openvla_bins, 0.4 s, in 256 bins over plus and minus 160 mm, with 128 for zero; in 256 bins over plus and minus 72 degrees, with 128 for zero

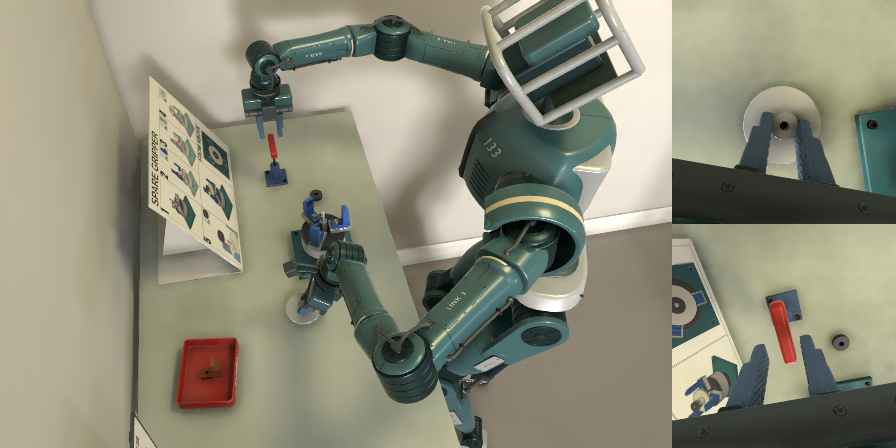R -157 -222 1461, 0 63 77, 98 -15 12, 32. L -67 173 1313, -41 52 75, 18 -76 62, 23. Base. Camera 2006, -1 -64 -77

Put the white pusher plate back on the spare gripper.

128 128 128 128 128 128 74 129 102 101 128 129 129 34 128 128 128
